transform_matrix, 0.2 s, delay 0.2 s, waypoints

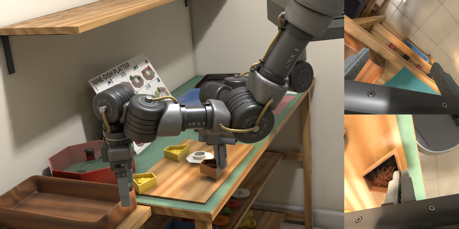R 301 -100 53, 1 0 -100, -88 47 -1, 2. L 545 218 156, 0 0 -100, 0 100 0, 110. Base. Camera 412 1339 695, 1 -95 -31, -99 2 -10
right matrix: -0.474 -0.881 0.005 0.301 -0.881 0.474 -0.003 -0.100 0.000 -0.006 -1.000 0.053; gripper: 0.002
left matrix: -1.000 0.000 0.000 0.545 0.000 1.000 0.000 0.218 0.000 0.000 -1.000 0.156; gripper: 0.110
base: 0.000 0.000 0.000

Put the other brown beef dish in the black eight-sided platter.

right matrix: -0.588 -0.809 0.005 0.303 -0.809 0.588 -0.002 -0.125 -0.001 -0.006 -1.000 0.069; gripper: 0.000
